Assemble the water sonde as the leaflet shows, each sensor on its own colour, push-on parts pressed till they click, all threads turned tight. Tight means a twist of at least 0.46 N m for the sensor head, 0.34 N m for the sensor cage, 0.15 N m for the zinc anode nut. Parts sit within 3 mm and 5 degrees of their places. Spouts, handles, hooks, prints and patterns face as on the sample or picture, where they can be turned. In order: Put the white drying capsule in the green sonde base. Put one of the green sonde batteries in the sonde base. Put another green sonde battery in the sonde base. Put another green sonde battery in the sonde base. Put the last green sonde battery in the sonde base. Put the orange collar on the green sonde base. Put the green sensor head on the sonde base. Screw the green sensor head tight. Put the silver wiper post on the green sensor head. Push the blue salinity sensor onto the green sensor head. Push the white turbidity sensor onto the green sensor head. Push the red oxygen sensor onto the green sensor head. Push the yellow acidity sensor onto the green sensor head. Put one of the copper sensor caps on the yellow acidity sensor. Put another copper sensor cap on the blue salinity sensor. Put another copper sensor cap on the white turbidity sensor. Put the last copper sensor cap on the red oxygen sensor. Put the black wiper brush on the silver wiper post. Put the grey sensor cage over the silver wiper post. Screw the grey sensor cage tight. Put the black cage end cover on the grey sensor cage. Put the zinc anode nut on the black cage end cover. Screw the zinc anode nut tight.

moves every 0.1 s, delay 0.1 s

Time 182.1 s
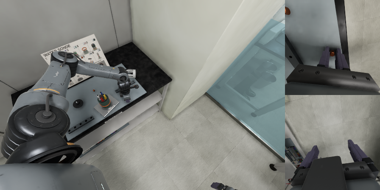C559 R605702214500600500559500419094e525655171 L470711360500600500524500403015e414595342 E555559

hold
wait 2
L500486500
L498471500
L493459499500501500500
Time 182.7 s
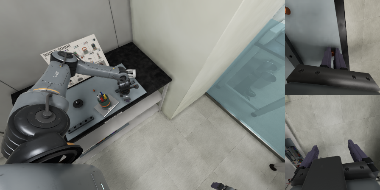C559 R605702214500600500559500419094e525655171 L470709359500600500524500403013e413594342 E555559

L487452496
L481451494500501500500
L476453493
L471456491499501500500
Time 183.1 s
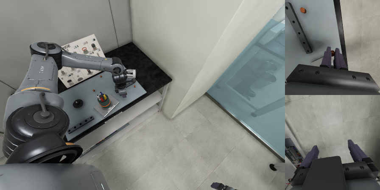C559 R605702214500600500559500419094e525655171 L465688358501600501522501403013e403581340 E555559

L466460490499502500500
L463463489e468466477
L461467488500501500500e468468472
L462476488500501500500
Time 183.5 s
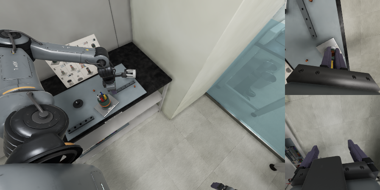C559 R605702214500600500559500419094e525655171 L450670354501600501520501402013e389566331 E555559

L466485489
L478499493499501500500
L490511498
L498510500
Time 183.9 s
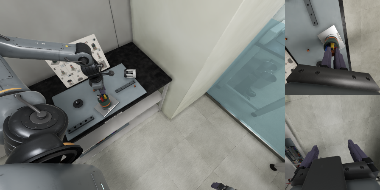C559 R605701214500600500559500419094e525655171 L436664349501600500519500402013e380555321 E555559

hold
hold
hold
L500505500500500501500
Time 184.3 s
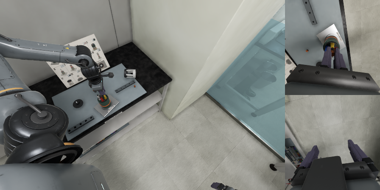C559 R605701214500600500559500419094e525655171 L435666349501600500519500402013e380555322 E555559

L500510499
L500509499
L500506500
L500505501
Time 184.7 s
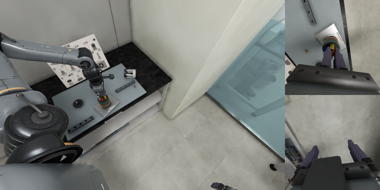C559 R605701214500600500559500419094e525655171 L435669349500600500519500402013e381556323 E555559

L500505500
hold
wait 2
L499503500
L499506500
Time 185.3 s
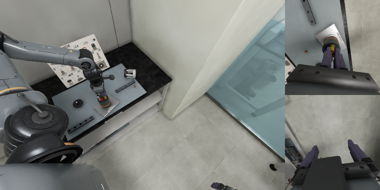C559 R605701214500600500559500419094e525655171 L435670349500600500519500402013e381557324 E555559

L499511500
L499515500
L499516499
L499516499
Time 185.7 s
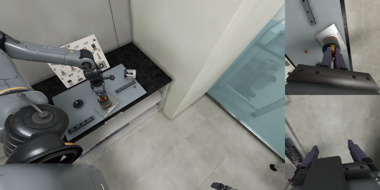C559 R605702215500600500559500419094e525655171 L436671349500600500519500402014e382557324 E555559

hold
hold
L499507499
L499501499501500500513
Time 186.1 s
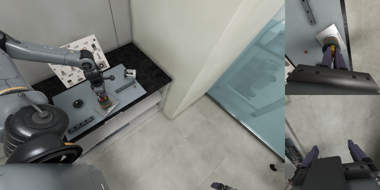C559 R605702214500600500559500419094e525655171 L436671349500600500519500402013e382557324 E555559

L499500500
hold
hold
hold
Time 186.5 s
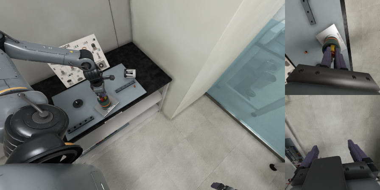C559 R605701214500600500559500419094e525655171 L435671349500600500519500402022e382557324 E555559

hold
L500498500
L500486500
L498476502e493494491
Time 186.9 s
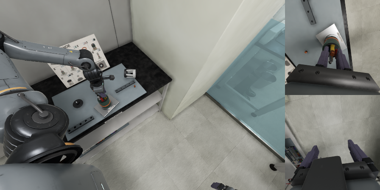C559 R605701214500600500559500419094e525655171 L435670349500600501519500402027e381557324 E555559

L486480513500497500500e492492489
L473490524499495500506e493492490
L465504531499494500500e495497494
L464516533500493500500
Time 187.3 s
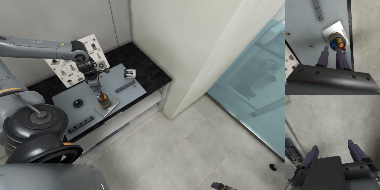C559 R605702214500600500559500419094e525655171 L427663356500600500524500403027e378553319 E555559

L466524531501493500500
L467528530501493500500
L468532529500494500500
L470535527500494500500
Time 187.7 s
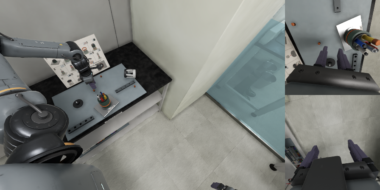C559 R605702214500600500559500419094e525655171 L411675370500600500534500406033e380556322 E555559

L474538524501493500500
L477541520501493501500
L483541515501494501500
L489538510500495500500
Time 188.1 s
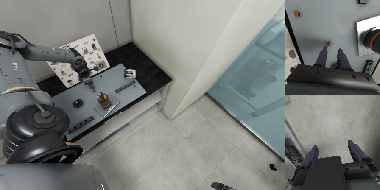C559 R605702214500600500559500419094e525655171 L400692380500600500543500410033e386565329 E555559

L494530505500496500500
L498521502
L500511501501499500500
hold
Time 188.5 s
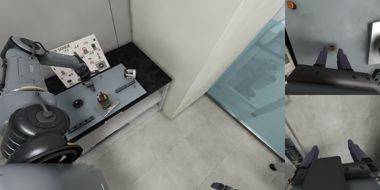C559 R605702214500600500559500419094e525655171 L398704382500600500547500412033e392574334 E555559

hold
L500500500
L500502500
L500509500
L501515501
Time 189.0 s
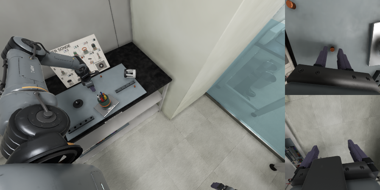C559 R605702214500600500559500419094e525655171 L398704382500600500548500412033e392575334 E555559

L501515500
L500511500500500500468
L499506500
L500503500
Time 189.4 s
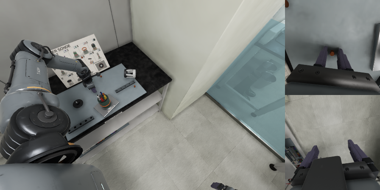C559 R605702214500600500559500419094e525655171 L398710382500600500548500412033e395580336 E555559

hold
hold
hold
hold
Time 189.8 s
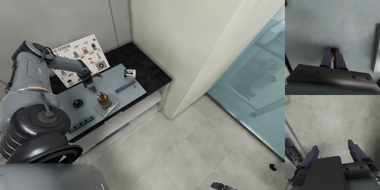C559 R605702214500600500559500419094e525655171 L398711382500600500548500412014e396580336 E555559

hold
L500487500500496500500
L501474499500491500500
L502468497500486500500
L505467495499483500500
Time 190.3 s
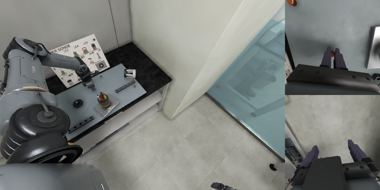C559 R605702214500600500559500419094e525655171 L398703382500600501556501417014e393576335 E555559

L508468492499482500500
L511469490500481500500e484482487
L512470488500481500500e483485485
L514471487499482499500
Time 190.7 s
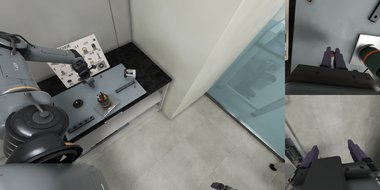C559 R605702214500600500559500419094e525655171 L402689378500600501577501436014e386566329 E555559

L515473486499482500500
L516474485500481500500
L518475484500481500500
L518477482499482500500
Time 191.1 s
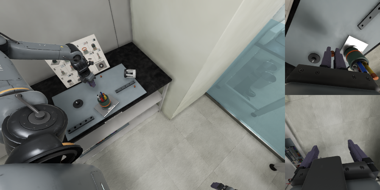C559 R605702214500600500559500419094e525655171 L409677372500600501592500461014e380560323 E555559

L519478482499482500500
L520479482500482500500
L521481480500482500500
L522484479500481499500
